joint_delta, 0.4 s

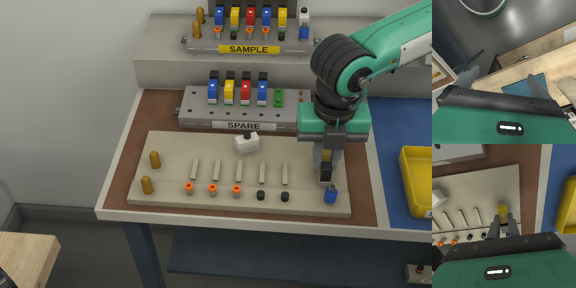R joints 78 58 -93 125 -102 83 119, 455 -251 34, -1 0 -100, -79 -61 1, 17. L joints 70 58 -51 117 -89 114 -125, 497 315 220, 0 0 -100, 0 100 0, 110. Torso joints 674. Base. Camera 226 255 636, 49 -50 -72, -75 -66 -5

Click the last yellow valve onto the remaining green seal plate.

R530508516467540516205483 B500500500
